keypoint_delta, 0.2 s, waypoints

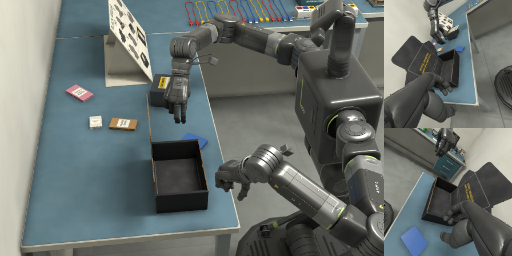R -18 1030 1293, 2 100 1, -19 2 -98, 26, tips 15 27 125, 23 68 126, 6 68 126, -10 40 66, -21 39 59. L 130 1009 937, 1 100 0, 60 -1 -80, 30, tips 15 -24 124, 24 -70 125, 6 -69 125, -10 -40 66, -22 -40 59. Base. Camera 1175, 1 64 77, 100 -1 0

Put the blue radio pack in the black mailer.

R529523522527499533467499465t500478500i500521500m500521500r500500500l500500500 L501500501502499496497499503t500500500m500500500r500500501l500500500 B500500500
